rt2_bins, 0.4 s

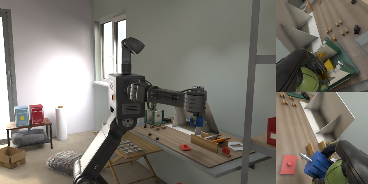R 416 -145 200, 1 1 -100, 57 82 1, 53, tips 15 14 124, 24 81 125, 6 82 125, -10 43 56, -22 42 51. L 379 582 130, 2 11 -99, -42 91 9, 15, tips 15 -31 125, 21 -60 126, 4 -61 125, -12 -55 122, -28 -56 109. Base. Camera -303 -1373 571, 28 95 -14, 96 -28 0

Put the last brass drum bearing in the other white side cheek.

0 128 128 128 128 128 128 154 128 128 128 128 128 128 128 128 128 128 128 128 128 128 128 129 128 102 126 128 128 225 128 128 128 128 128 128 128 127 128 128 128 128 128 128 128 128 128 128
